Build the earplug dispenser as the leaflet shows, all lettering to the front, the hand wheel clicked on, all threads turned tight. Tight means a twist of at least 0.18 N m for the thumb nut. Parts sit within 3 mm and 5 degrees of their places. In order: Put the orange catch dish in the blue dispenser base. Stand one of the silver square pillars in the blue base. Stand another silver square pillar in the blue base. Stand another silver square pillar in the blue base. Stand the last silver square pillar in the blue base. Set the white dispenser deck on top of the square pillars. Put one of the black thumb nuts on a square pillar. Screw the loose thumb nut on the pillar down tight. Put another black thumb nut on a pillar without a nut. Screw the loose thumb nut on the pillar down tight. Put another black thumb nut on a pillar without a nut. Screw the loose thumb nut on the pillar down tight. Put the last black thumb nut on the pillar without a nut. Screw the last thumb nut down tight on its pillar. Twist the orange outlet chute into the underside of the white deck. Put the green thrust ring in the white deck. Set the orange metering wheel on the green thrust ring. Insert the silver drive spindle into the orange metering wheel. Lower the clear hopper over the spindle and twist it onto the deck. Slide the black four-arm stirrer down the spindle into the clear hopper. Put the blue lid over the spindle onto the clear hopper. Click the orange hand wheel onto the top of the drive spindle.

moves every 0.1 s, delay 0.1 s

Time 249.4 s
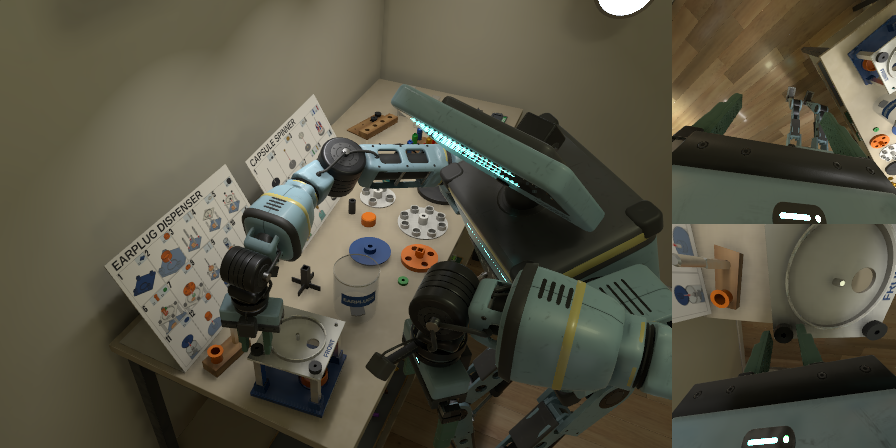C538 R462724430500600499599500489034e502659496 L533675367500600500476500597110e605618337

R500500500500458500500
R500500500500449500500
R500500500500447500500
R500500500500446500500
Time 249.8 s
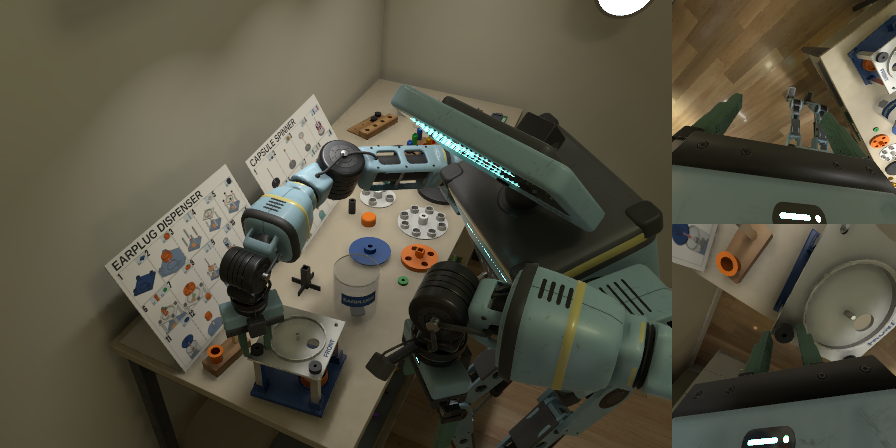C538 R462725430500600499583500556034e501662496 L533675367500600500476500597110e605618337

R500500500500447501500
R500501500500447501500
R500501500500447500500
R500500500500447500500
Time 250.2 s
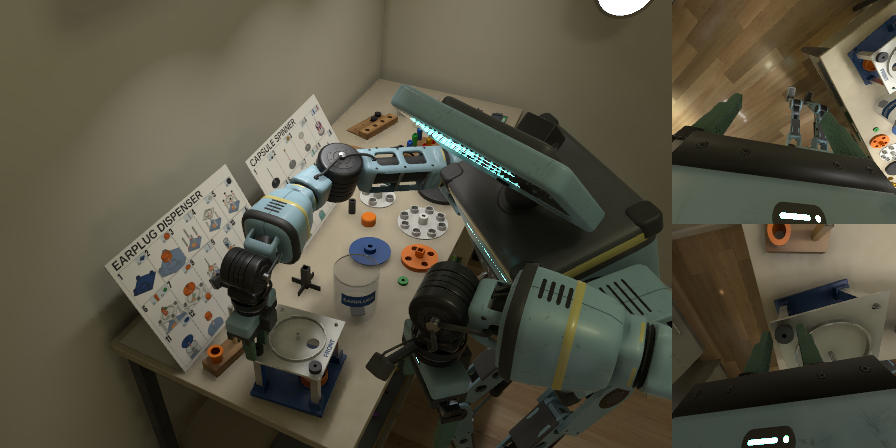C538 R462725430500600500527500596034e501663496 L533675367500600500476500597110e605618337

R500500500500447500500
R500500500500447500500e500500500
R500500500500447500500
R501500500500447500500
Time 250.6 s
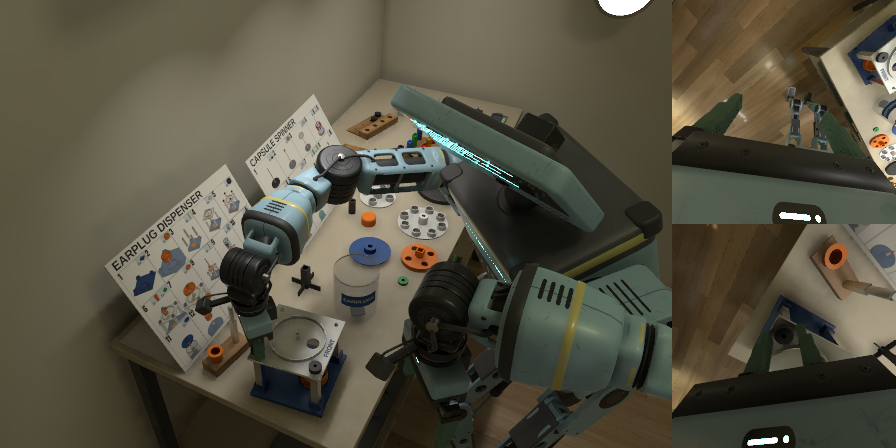C538 R462725430500600500451500587034e501664496 L533676367500600500476500597110e605618337

R500499500500446500500
R500500500500447500500
R500500500500447500500
R500501500500447500500
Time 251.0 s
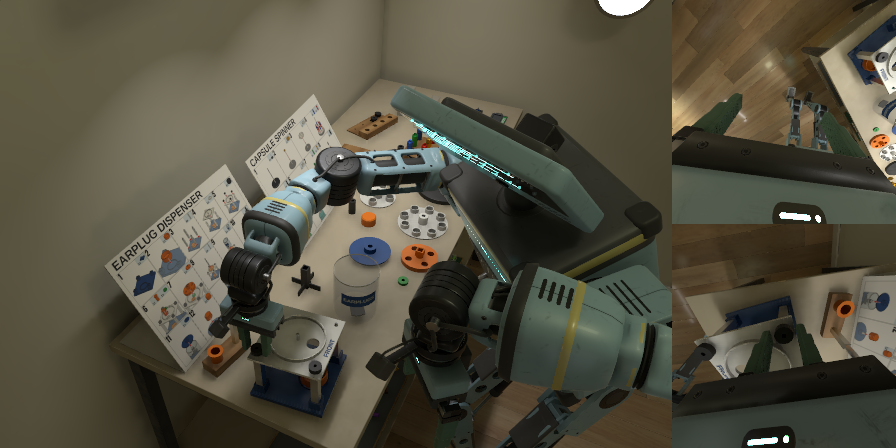C538 R462724430500600500403500526034e501665496 L533675367500600500476500597110e605618337

R499500500500447500500
R500500500499447500500
R500500500499447500500
R500500501500446500500
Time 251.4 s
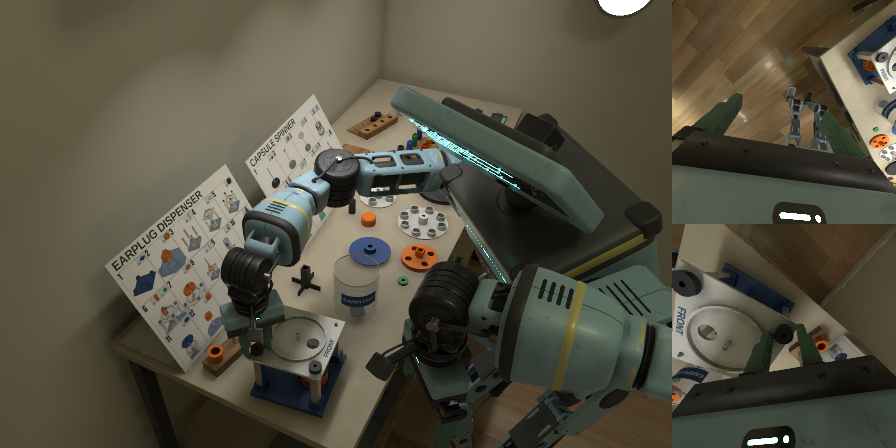C538 R462725430499600499420499441034e500667497 L533675367500600500476500597110e605618337

R500500500500447500500
R500500500500447500500e500499499
R500500500500447500500
R500500499500447501500
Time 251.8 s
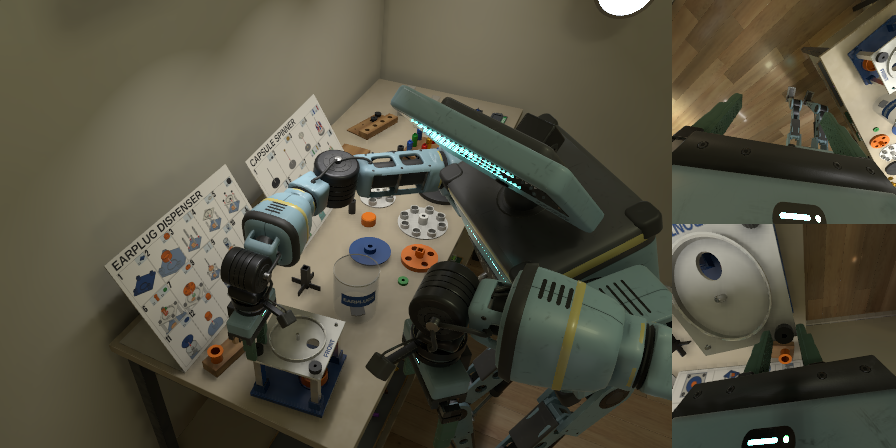C538 R462724430500600499476499403034e500668498 L533675367500600500476500597110e605618337

R500501500500447500500
R500500500500447500500
R500500500500450500500
R500500500500469500500
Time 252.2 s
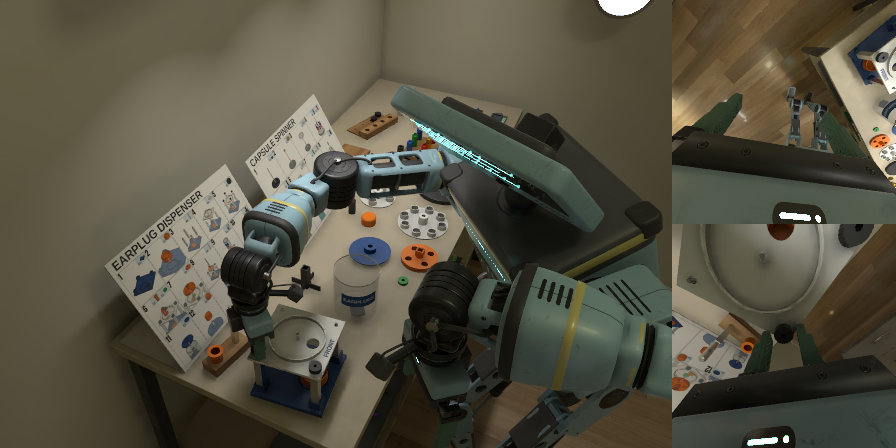C538 R462725430500600499552499415034e500669498 L533675367500600500476500597110e605618337

R500500500500489500500
hold
R500500500500500500480
hold
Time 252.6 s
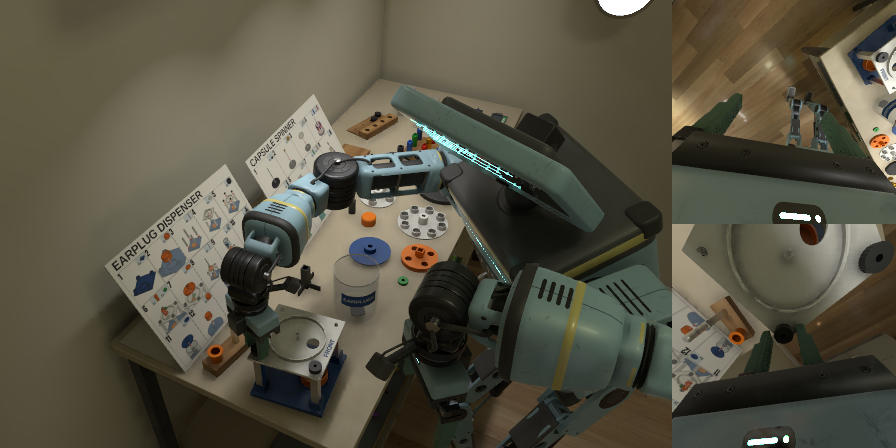C538 R462725430500600499567499426028e500669498 L533675367500600500476500597110e605618337

hold
hold
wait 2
R500500500500522500500
R500500500500544500500
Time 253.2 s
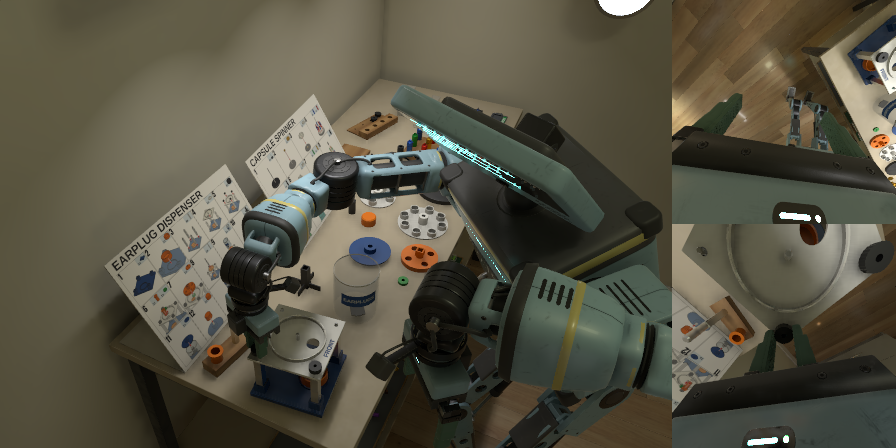C538 R462725430500600499564499423025e500669498 L533675367500600500476500597110e605618337

R500500500500552500500
R500500500500553500500
R500500500500553500500e500495498
R500500500500553500500
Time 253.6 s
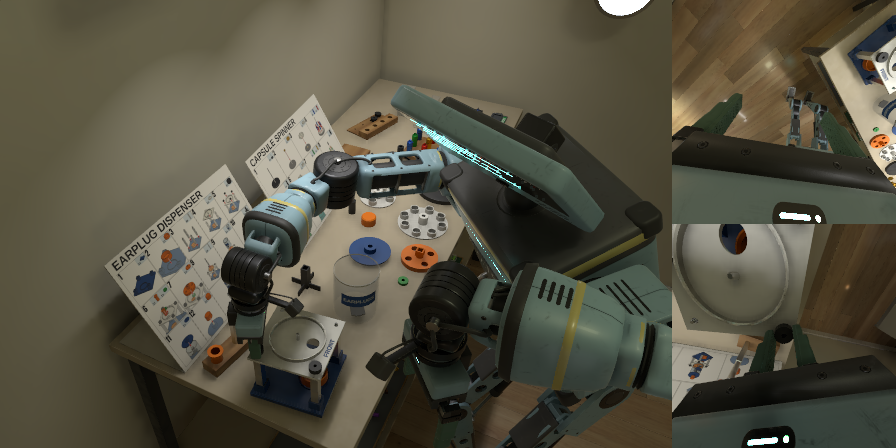C538 R462725430499600499483499402025e500668498 L533675367500600500476500597110e605618337

R500500500500553500500
R500500500500553500500
R500500500500554500500
R500500500500554500500
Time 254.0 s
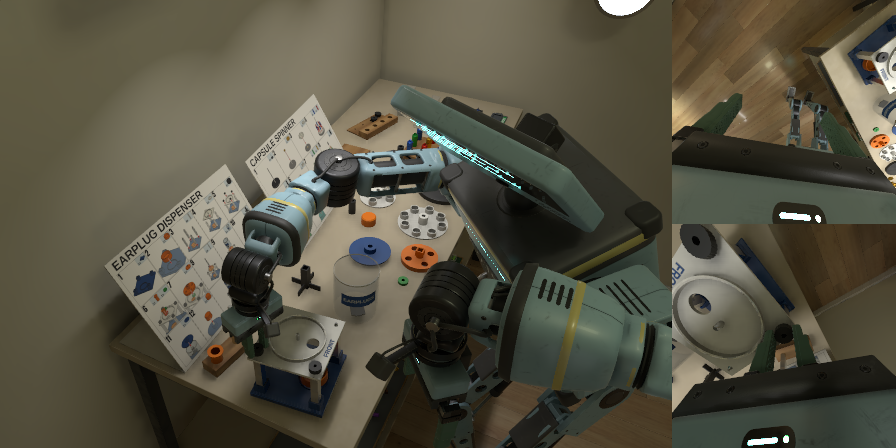C538 R462725430499600500417499444025e500667497 L533675367500600500476500597110e605618337

R500500500500553500500
R500500500500553500500
R500500500499553500500
R500500500499553500500e500495499
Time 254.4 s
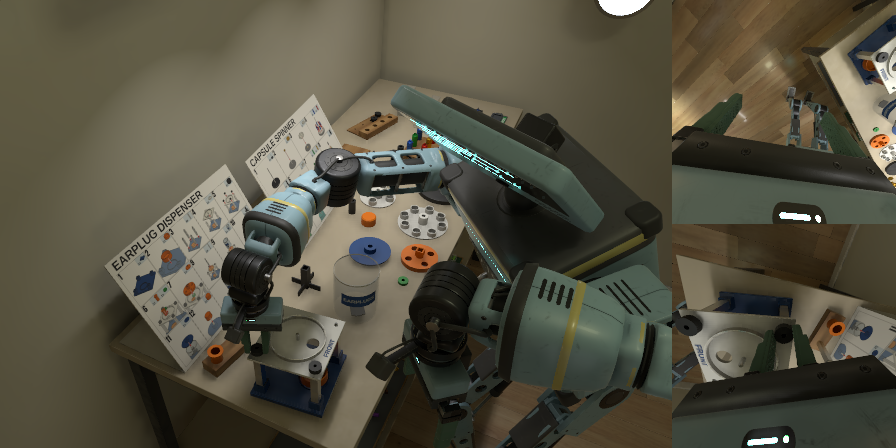C538 R462725430499600500400499509025e500666497 L533675367500600500476500597110e605618337

R500500500500553500500
R500500500500554500500
R500500500499554500500
R500500500499553500500
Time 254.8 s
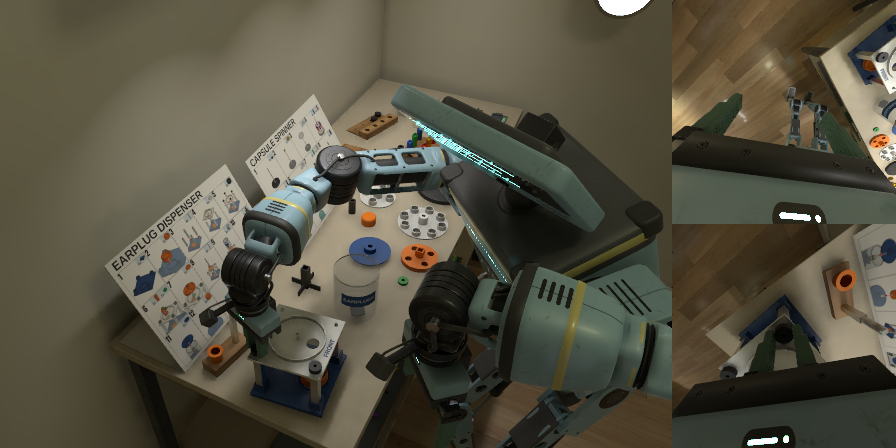C538 R462725430499600500445500584025e501664497 L533675367500600500476500597110e605618337

R499500500500553499500
R499500499500553499500
R500500499500553500500
R500500500500553501500e501493500
